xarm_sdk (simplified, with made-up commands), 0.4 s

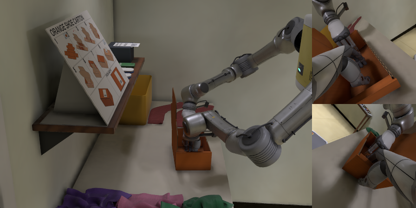R 525 -233 26, 14 7 -99, -1 100 6, 27, tips 15 29 134, 25 73 136, 6 72 135, -11 72 131. L 515 -98 18, 0 0 -100, 0 100 0, 38, tips 14 -22 133, 25 -77 135, 7 -76 134, -11 -79 132. Base. Camera 673 1338 803, 0 -94 -35, -100 -1 1
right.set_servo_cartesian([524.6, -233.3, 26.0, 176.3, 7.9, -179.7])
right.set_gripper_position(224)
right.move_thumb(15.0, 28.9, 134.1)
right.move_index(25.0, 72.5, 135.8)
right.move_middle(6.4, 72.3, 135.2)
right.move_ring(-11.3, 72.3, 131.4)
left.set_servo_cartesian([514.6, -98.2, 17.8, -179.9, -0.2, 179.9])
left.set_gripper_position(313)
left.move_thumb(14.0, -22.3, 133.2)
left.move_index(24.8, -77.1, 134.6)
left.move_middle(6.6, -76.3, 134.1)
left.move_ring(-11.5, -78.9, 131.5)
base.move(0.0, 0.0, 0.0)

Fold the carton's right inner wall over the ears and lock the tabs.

right.set_servo_cartesian([525.3, -235.0, 19.6, 176.5, 7.9, -179.9])
right.set_gripper_position(194)
right.move_thumb(14.8, 29.2, 134.1)
right.move_index(24.9, 69.8, 135.1)
right.move_middle(6.4, 69.7, 134.8)
left.set_servo_cartesian([514.0, -95.1, 1.6, -180.2, -0.2, 180.0])
left.set_gripper_position(192)
left.move_thumb(15.0, -32.0, 132.2)
left.move_index(24.0, -72.9, 134.4)
left.move_middle(6.6, -76.4, 134.1)
left.move_ring(-11.5, -79.0, 131.5)
base.move(0.0, -0.1, 0.0)
